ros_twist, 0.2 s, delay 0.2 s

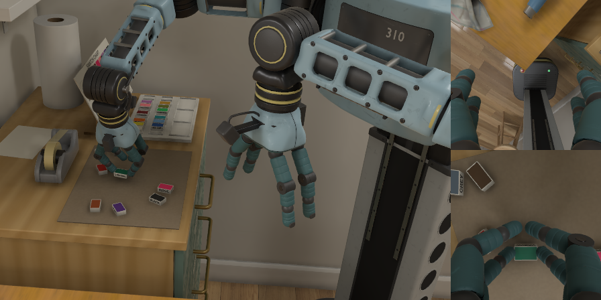R 430 -361 833, -24 -19 -95, -63 78 0, 2, tips 19 -12 128, 19 7 126, -19 20 131, -19 -21 131. L 432 93 1027, 0 0 -100, 0 -100 0, 112, tips 19 66 131, 19 -66 131, -19 -66 131, -19 66 131. Base. Camera 872 551 1446, -54 -68 -49, -80 59 6

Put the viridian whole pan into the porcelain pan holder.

right_twist: {linear: {x: -0.159, y: -0.153, z: 0.041}, angular: {x: -0.04, y: -0.01, z: 0.14}}
right_gripper: {position: 0.025}
right_thumb: {thumb_x: 0.000, thumb_y: -0.015, thumb_z: 0.001}
right_index: {index_x: 0.000, index_y: 0.025, index_z: 0.005}
right_middle: {middle_x: 0.000, middle_y: 0.027, middle_z: 0.011}
right_ring: {ring_x: 0.000, ring_y: -0.020, ring_z: 0.005}
left_twist: {linear: {x: 0.000, y: 0.000, z: 0.000}, angular: {x: 0.00, y: 0.00, z: 0.00}}
left_gripper: {position: 0.112}
left_thumb: {thumb_x: 0.000, thumb_y: 0.000, thumb_z: 0.000}
left_index: {index_x: 0.000, index_y: 0.000, index_z: 0.000}
left_middle: {middle_x: 0.000, middle_y: 0.000, middle_z: 0.000}
left_ring: {ring_x: 0.000, ring_y: 0.000, ring_z: 0.000}
cmd_vel: {linear: {x: 0.000, y: 0.000}, angular: {z: 0.00}}
